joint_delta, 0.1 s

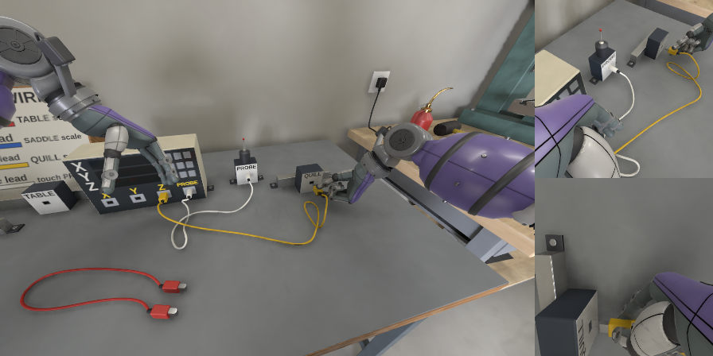R joints 114 35 -78 75 -77 68 -46, 641 -46 57, 16 93 -32, -4 -32 -95, 0, tips 22 53 120, 22 77 127, 6 40 64, -10 38 58. L joints 131 76 -76 101 116 -90 28, 439 286 174, -49 -36 -79, -87 25 42, 96, tips 15 12 123, 21 -106 124, 4 -106 125, -13 -107 122. Torso joints 301. Base. Camera 205 16 379, 80 15 -58, 19 -98 0

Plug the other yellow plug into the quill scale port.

R501493500488501502496500t502517490i499480496m500500501r500500500 L500500500499500500500500 B500500500
